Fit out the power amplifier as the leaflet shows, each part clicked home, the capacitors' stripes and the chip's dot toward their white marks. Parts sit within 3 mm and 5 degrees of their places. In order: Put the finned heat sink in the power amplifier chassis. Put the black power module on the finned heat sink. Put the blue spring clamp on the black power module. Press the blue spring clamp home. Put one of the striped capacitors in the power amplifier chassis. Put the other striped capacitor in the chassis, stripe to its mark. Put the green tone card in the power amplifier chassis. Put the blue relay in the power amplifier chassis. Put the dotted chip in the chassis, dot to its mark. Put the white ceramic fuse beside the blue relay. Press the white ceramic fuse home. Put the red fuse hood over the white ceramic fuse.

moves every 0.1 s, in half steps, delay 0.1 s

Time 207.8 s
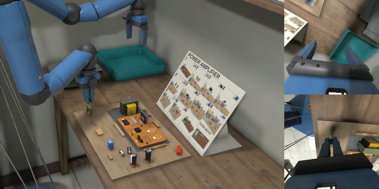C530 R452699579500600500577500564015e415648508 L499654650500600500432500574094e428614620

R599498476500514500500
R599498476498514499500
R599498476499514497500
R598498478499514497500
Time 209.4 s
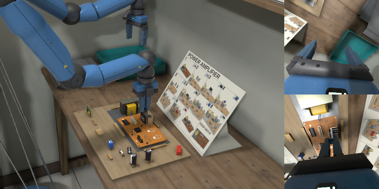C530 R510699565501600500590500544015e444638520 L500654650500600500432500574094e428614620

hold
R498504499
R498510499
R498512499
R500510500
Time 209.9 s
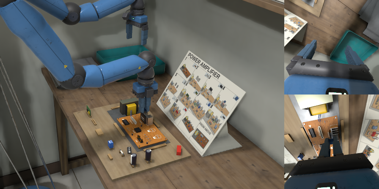C530 R510700565500600500590500544015e444638520 L500654650500600500432500574094e428614620

R500510500
R500510500
R498510499
R498510499
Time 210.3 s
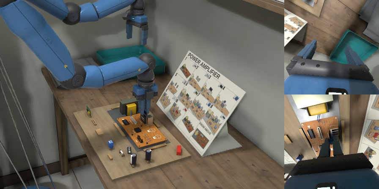C530 R510703565501600500590500544015e444638520 L500654650500600500432500574094e428614620

R498506499
hold
hold
R498500499499500502510
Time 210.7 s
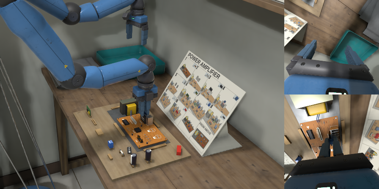C530 R510704565501600500590499544015e444638520 L500654650500600500432500574094e428614620

R498500499499500502509
hold
hold
hold
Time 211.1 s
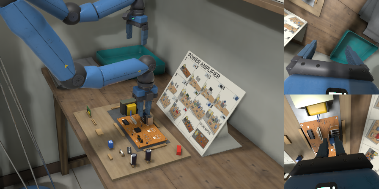C530 R510704565500600499590500544025e445637520 L500654650500600500432500574094e428614620

hold
R499496502
R499490502
R500490500501500498485
R500494500
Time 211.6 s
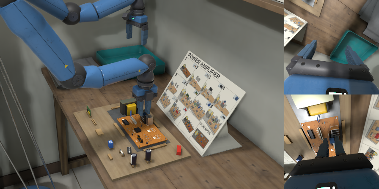C530 R510703565500600499590500544024e445638520 L500654650500600500432500574094e428614620

hold
hold
R500502500
R500508500
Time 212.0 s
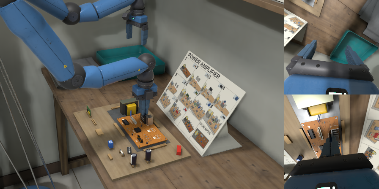C530 R510702565501600500590499544007e444638520 L500654650500600500432500574094e428614620

R500510500
R500508500
R498510499
R498514499
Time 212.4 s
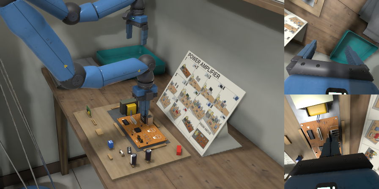C530 R510704565501600500590499544007e444638520 L499654650500600500432500574094e428614620

R498516499
hold
R498516499
hold
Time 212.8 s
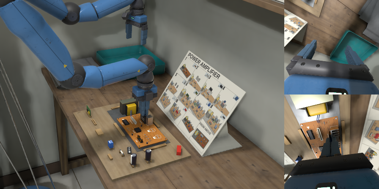C530 R510704565501600500590499544007e444637520 L499654650500600500432500574094e428614620

hold
R498500499
R498486496499500502527
R498478479
R495478455
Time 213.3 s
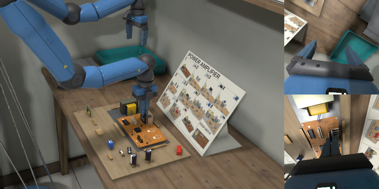C530 R510702565501600500590500544007e444638520 L500654650500600500432500574094e428614620

R488488426
R484496404
R482500393
R484502394
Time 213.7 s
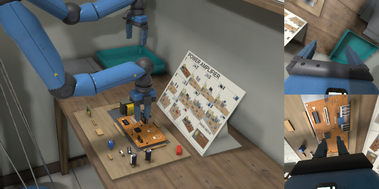C530 R507700547501600500590499544034e438643511 L499654650500600500432500574094e428614620

R484504394
R484504394
R484504394
R484504394
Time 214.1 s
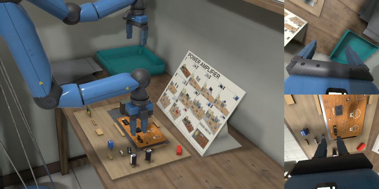C530 R504701523501600500590499544034e428647501 L500654650500600500432500574094e428614620

R485502399
R488502412
R491502435
R495502462
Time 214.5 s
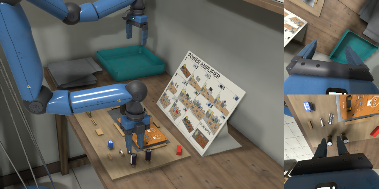C530 R500701502500600500590500544034e421648496 L499654650500600500432500574094e428614620

R498502482
R500500493
R499502497
R499504497
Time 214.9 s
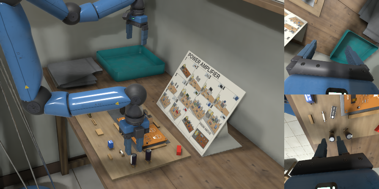C530 R500702498500600500590500544034e420649495 L500654650500600500432500574094e428614620

R499504497
hold
hold
hold
R500512500
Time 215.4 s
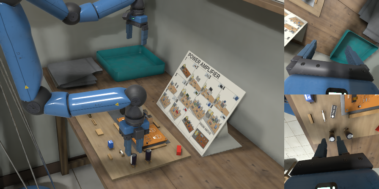C530 R500702498500600499590500544034e420649495 L500654650500600500432500574094e428614620

R503524499
R503528499
R500526500
R500520500
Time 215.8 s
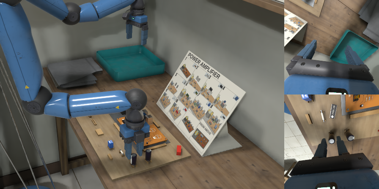C530 R500707498500600499590500544034e420649495 L500654650500600500432500574094e428614620

R498512499
R500504500
hold
hold
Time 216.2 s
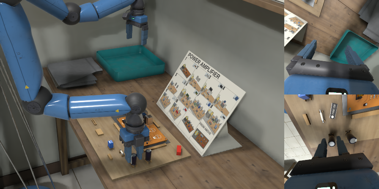C530 R500710498500600499590500544034e420649495 L500654650500600500432500574094e428614620

R498500499502500501466
hold
R500500500500500500500
hold
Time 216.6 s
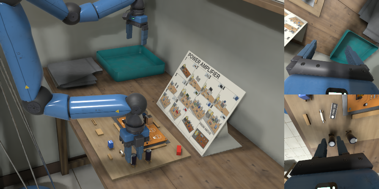C530 R500710498500600500590500544034e420649495 L500654650500600500432500574094e428614620

hold
hold
hold
hold
R500490500
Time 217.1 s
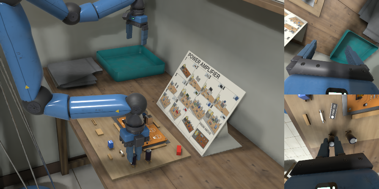C530 R500710498500600500590500544021e420649495 L500654650500600500432500574094e428614620

R499476502
R503458509
R508446523
R515452545
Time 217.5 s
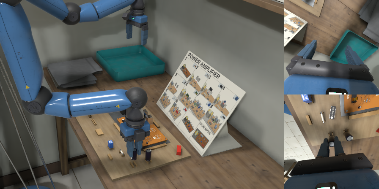C530 R501703499500600500590500544021e420649495 L500654650500600500432500574094e428614620

R523468565
R529484581 L500500500
R534496592
R534502594
